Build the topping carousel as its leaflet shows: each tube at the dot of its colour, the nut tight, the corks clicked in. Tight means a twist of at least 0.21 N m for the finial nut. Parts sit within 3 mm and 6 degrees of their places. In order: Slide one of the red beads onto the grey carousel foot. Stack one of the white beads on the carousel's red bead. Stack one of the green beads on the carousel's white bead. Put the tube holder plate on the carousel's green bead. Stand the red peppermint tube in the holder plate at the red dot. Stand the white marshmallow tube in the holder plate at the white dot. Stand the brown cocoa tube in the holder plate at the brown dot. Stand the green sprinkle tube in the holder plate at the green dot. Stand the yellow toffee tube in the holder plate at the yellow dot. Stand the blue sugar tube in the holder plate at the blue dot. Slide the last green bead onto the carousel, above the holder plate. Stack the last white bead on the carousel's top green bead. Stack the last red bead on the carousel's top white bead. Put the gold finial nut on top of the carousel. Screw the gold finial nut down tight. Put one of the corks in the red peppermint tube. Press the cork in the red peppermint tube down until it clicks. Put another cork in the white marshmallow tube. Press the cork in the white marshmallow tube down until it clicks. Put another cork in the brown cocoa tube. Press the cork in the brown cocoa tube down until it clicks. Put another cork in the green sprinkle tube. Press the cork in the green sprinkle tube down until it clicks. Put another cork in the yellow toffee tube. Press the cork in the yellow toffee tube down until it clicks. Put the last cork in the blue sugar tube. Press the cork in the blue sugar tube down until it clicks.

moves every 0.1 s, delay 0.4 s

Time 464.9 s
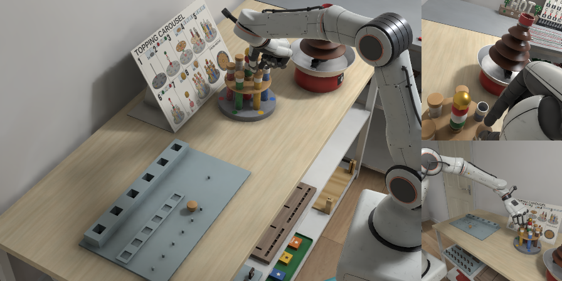C541 R539772655481595523577500564000t521552677i523580678m509561605r486557593l470556584e598681545

R500502500t500502499i500497499
R501504499t501506498i501492498m500500497r500501498l500500498
R501504499t501504499i501494499m500500495r500500496l500500496
R501504499r500500496
R501505499t500505499m500500496r500501496l501501497
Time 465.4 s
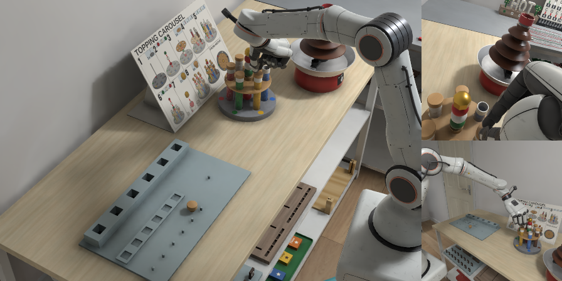C541 R539772655481595523577500564000t521557677i524575679m509561605r486557593l470556584e597681545

R501505499t500505499i500499500m500500498r500501498l501501499
R501507499t500504499i500501500m500500501r500500501l501500501
R501509499t500507498i500498499m500500503r500500503l500499503
R501512499t501512496i501492497m500501500r500501499l500499500
R501514499t501513496i501490497m500500496r500500496l500501497
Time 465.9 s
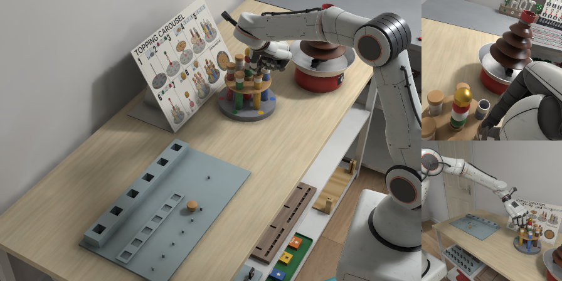C541 R539774655480595524577500564000t521555677i524572678m509562599r486558588l470556580e597681546

R500500500500500500500r500500496l501501496
R500499499499500500500t501513496m500500496r500501496l501501497
Rt501508498i501495498m500500496r499501496l500501497
Ri501496498m500501498r499501498l500501499
Rt501503499i500501500m500500502r500500502l500500502
